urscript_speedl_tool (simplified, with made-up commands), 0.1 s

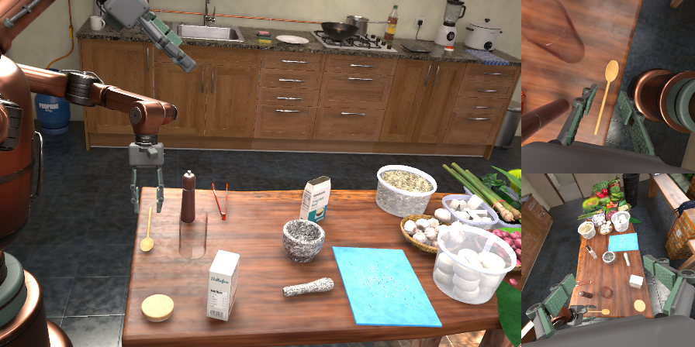R -127 261 956, 70 66 27, 32 5 -95, 138. L -255 771 1175, 7 96 -28, -99 3 -15, 50. Camera 873, 5 47 88, 99 -10 0

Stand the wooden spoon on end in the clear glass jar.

right: speedl(in_tool([0.000, 0.000, 0.000, 0.00, 0.00, 0.00]), a=5)
right: rq_move(0)
left: speedl(in_tool([0.000, 0.000, 0.000, 0.00, 0.00, 0.00]), a=5)
left: rq_move(163)
